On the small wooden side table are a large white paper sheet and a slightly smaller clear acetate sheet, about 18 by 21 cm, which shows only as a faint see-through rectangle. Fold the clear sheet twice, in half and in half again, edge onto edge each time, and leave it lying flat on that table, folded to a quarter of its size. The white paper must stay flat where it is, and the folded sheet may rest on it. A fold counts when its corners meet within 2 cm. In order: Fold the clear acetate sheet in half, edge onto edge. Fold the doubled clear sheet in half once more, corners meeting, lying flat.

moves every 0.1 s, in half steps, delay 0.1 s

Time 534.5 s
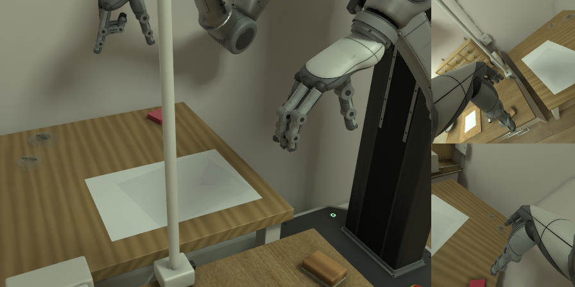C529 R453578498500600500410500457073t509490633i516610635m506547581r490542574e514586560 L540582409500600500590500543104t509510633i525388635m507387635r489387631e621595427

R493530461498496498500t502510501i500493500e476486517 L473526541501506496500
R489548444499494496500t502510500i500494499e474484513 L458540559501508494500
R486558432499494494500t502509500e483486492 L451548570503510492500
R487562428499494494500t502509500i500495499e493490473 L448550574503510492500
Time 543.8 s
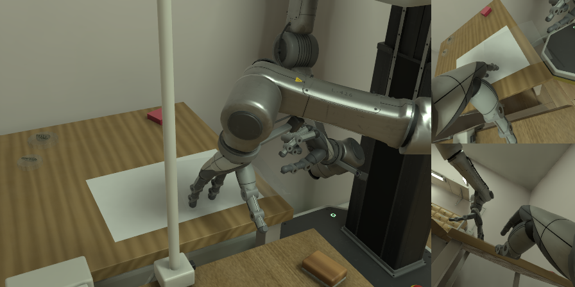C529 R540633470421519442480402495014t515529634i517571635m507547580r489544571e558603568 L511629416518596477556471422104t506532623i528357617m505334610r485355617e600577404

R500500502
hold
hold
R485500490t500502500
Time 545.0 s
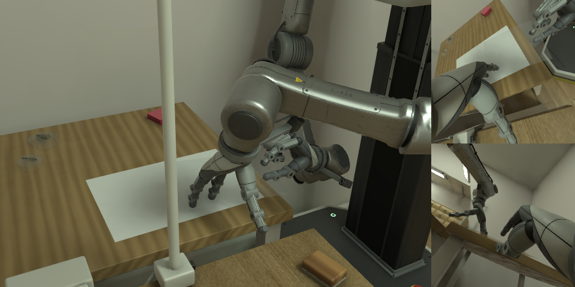C529 R530633462421519441481402494010t516533634i517570635m507547580r489543571e553602561 L511629416518596477556471422104t506532623i528357617m505334610r485355617e600577404

Rm500500501
Rt499495501i499504501r500500501
hold
hold
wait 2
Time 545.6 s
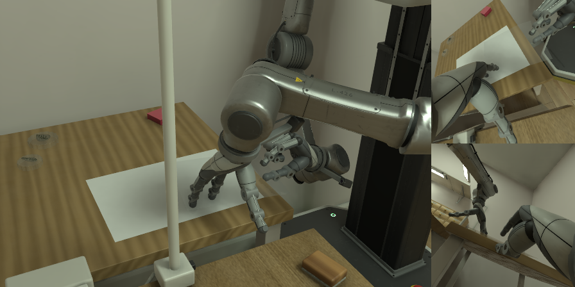C529 R530633462421519441481402494011t515531634i516570635m507547580r489543572e553602562 L511629416518596477556471422104t506532623i528357617m505334610r485355617e600577404

Rt501504500i500496500
Rt501505500i500495500
Rt501505500i500495500
Rt501505500i501494500
Rt501504500i501495500
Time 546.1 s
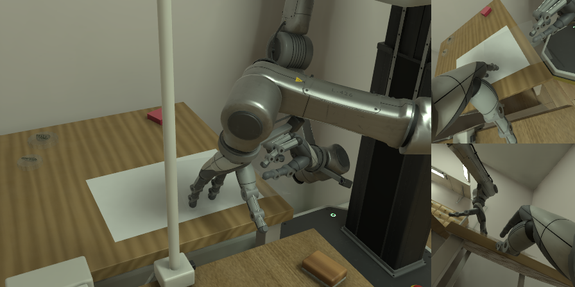C529 R530633462421519441481402494004t516536634i517565636m507547580r489543572e553602562 L511629416518596477556471422104t506532623i528357617m505334610r485355617e600577404

Rt501504500i501494500
Rt501504500i501495500
Rt501504500i501494500
Rt501504500i501494499
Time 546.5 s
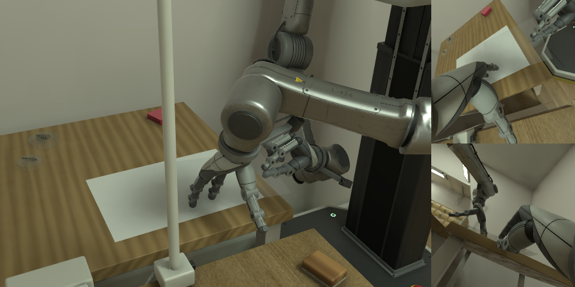C529 R530633462421519441481402494000t517541634i518558636m507547580r489543572e553602562 L511629416518596477556471422104t506532623i528357617m505334610r485355617e600577404

Rt500504500i500494499
Rt501506500i500494498
hold
Rt501506498
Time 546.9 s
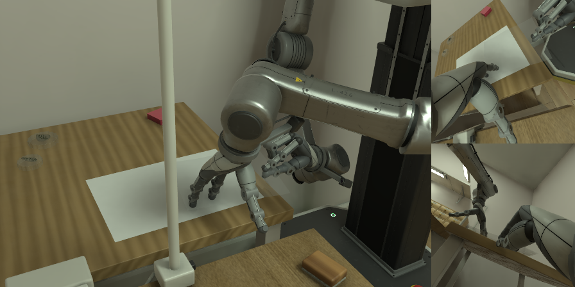C529 R530633462421519441481402494000t517542636i518556636m507547580r489543572e553602562 L511629416518596477556471422104t506532623i528357617m505334610r485355617e600577404

Rt502513496i502490497m500500498r500500498
Rt502517495i502486495m500500496r500500497
Rt502518494i502485494r500500497
Rt502518494i503485494m500500497r500500497
Rt502517494m500500497r500500497
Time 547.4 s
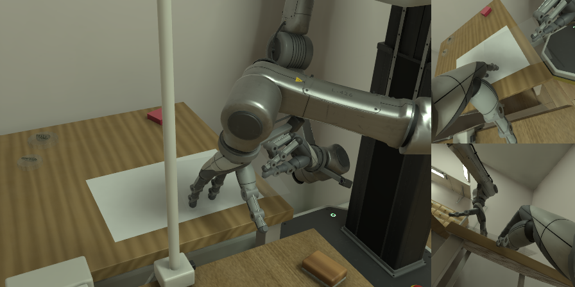C529 R530633462421519441481402494000t517542636i518555636m507547577r489543569e553602562 L511629416518596477556471422104t506532623i528357617m505334610r485355617e600577404

Rt502517494m500500497r500500497
Rt502517495m500500497r500500497
Rt502517495m500500497r500501497
R500492502501500494500t502517495m500500497r500501497
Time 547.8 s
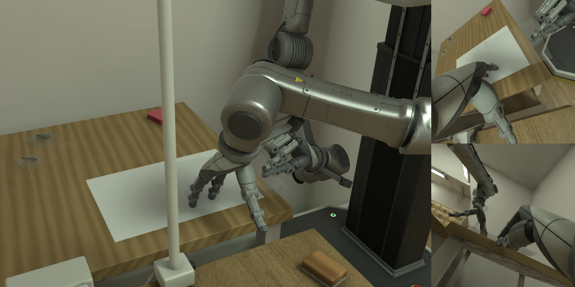C529 R530633462421519441481402494000t517543636i520556636m507547573r489543565e553602562 L511629416518596477556471422104t506532623i528357617m505334610r485355617e600577404

R500484502504500486500t502516495m500500497r500501497
R498474502505500476500t502516494m500500497r500501498
R494468501508500471500t502516494m500501498
R492464501508500467500t502516494m500501498r500502499
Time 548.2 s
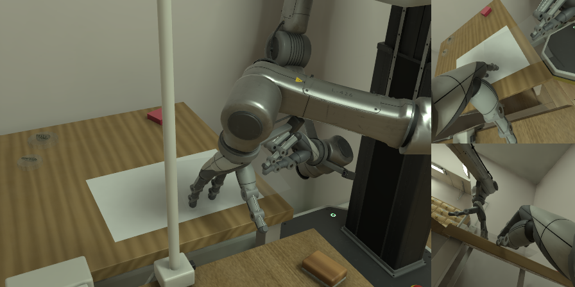C529 R530632462423526442474404492000t517544636i520557636m507547570r489545562e552602567 L511629416518596477556471422104t506532623i528357617m505334610r485355617e600577404

R492464499510500465500t502516495m500501499
R488466498510500465500t502516495
R486468498509500465500t502516495
R484468498509500465500t502516495
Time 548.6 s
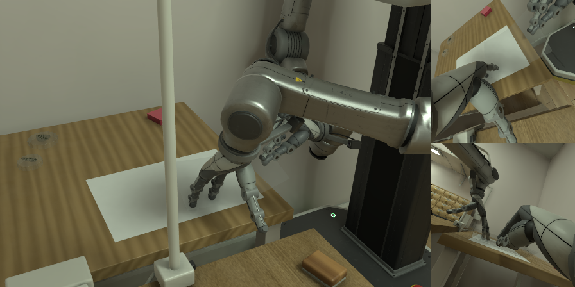C529 R528625462432549445450415485000t517543636i520556636m507548568r489547560e553603575 L511629416518596477556471422104t506532623i528357617m505334610r485355617e600577404

R484468498509500465500t502516495
R480468495510500465500t502516495e514502500
R478470495510500465500t502516495e511502491
R476470495510500465500t502516495e512502483
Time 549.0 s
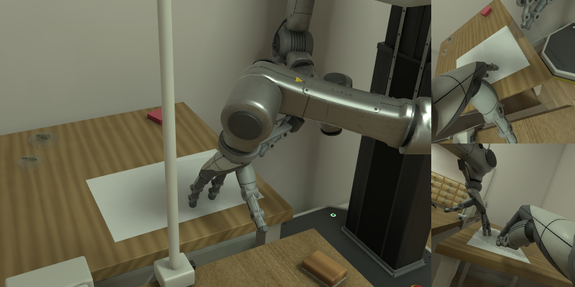C529 R525619461451572450427435479000t517543636i520556636m507548568r489547560e557604578 L511629416518596477556471422104t506532623i528357617m505334610r484355617e600577404

R474470495510502465500t502516494e509500475
R472472494510502465500t502516494e502500466
R472474494510500465500t502516495e495498459
R470474494510500465500t502516495e490496454
